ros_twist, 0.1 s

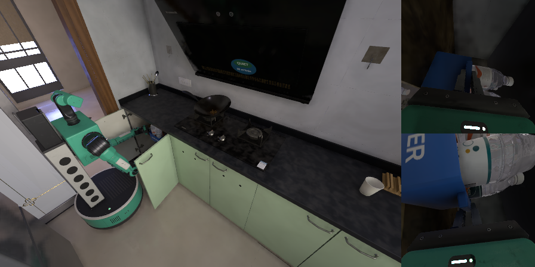R 739 -94 514, 79 61 1, -1 0 100, 14. L 736 124 514, 79 -61 1, -1 0 100, 14. Base. Camera -107 -1328 1687, 59 51 -63, 64 -77 -3

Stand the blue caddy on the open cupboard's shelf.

right_twist: {linear: {x: 0.190, y: -0.011, z: -0.022}, angular: {x: 0.00, y: 0.00, z: 0.00}}
right_gripper: {position: 0.000}
left_twist: {linear: {x: 0.186, y: -0.002, z: -0.024}, angular: {x: 0.00, y: 0.00, z: 0.00}}
left_gripper: {position: 0.000}
cmd_vel: {linear: {x: 0.000, y: 0.000}, angular: {z: 0.00}}
